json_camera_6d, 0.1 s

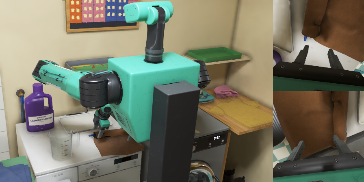R -57 237 1857, -24 75 62, -39 -66 64, 83. L -220 230 1847, -32 76 57, 42 65 -63, 56. Base. Camera 991, 5 -93 -38
{"right": {"position": [-0.057, 0.237, 1.857], "rotation": [-0.891, 0.086, -0.445, -0.385, -0.661, 0.644], "gripper": 0.083}, "left": {"position": [-0.220, 0.230, 1.847], "rotation": [0.850, -0.043, 0.525, 0.423, 0.651, -0.631], "gripper": 0.056}, "base": [0.000, 0.000, 0.000]}

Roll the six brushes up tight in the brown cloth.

{"right": {"position": [-0.074, 0.238, 1.866], "rotation": [-0.896, 0.066, -0.438, -0.396, -0.564, 0.725], "gripper": 0.083}, "left": {"position": [-0.238, 0.224, 1.868], "rotation": [0.872, -0.056, 0.486, 0.427, 0.572, -0.700], "gripper": 0.053}, "base": [0.000, 0.000, 0.000]}
